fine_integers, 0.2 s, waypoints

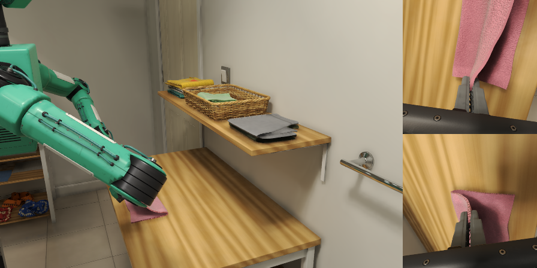R 429 -63 76, 53 16 -83, -84 0 -54, 3. L 429 194 77, 52 -18 -84, -85 -1 -53, 3. Base. Camera 228 -1192 679, 34 89 -30, 93 -37 -2
42928,-6338,7571,-18865,17905,-3868,329,42926,19425,7666,-19190,20077,-7369,276,0,0,0

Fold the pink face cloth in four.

41388,-6411,5465,-18384,17259,-4777,345,41395,19377,5625,-18423,19477,-8134,0,4,17,1
